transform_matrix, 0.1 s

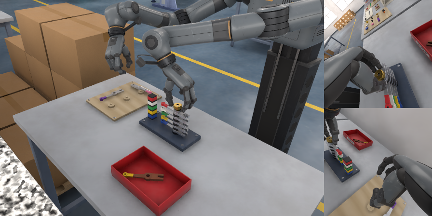R 637 -275 161, -22 24 -94, 86 50 -7, 22, tips 17 20 107, 26 73 109, 6 44 75, -13 40 67. L 603 -5 132, 1 0 -100, 34 -94 1, 35, tips 17 -21 124, 26 -72 125, 6 -72 125, -13 -41 66. Base. Camera 1130 561 619, -53 -65 -55, -78 62 2
right matrix: -0.457 0.862 -0.220 0.637 0.830 0.502 0.244 -0.275 0.321 -0.071 -0.945 0.161; gripper: 0.022; thumb: 0.017 0.020 0.107; index: 0.026 0.073 0.109; middle: 0.006 0.044 0.075; ring: -0.013 0.040 0.067
left matrix: 0.940 0.340 0.012 0.603 0.340 -0.941 -0.002 -0.005 0.011 0.006 -1.000 0.132; gripper: 0.035; thumb: 0.017 -0.021 0.124; index: 0.026 -0.072 0.125; middle: 0.006 -0.072 0.125; ring: -0.013 -0.041 0.066
base: 0.000 0.000 0.000

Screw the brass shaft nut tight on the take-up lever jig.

right matrix: -0.457 0.862 -0.220 0.637 0.830 0.502 0.244 -0.275 0.320 -0.071 -0.945 0.161; middle: 0.006 0.043 0.074; ring: -0.013 0.040 0.066
left matrix: 0.941 0.339 0.013 0.604 0.339 -0.941 -0.002 -0.006 0.011 0.006 -1.000 0.132; thumb: 0.018 -0.022 0.124
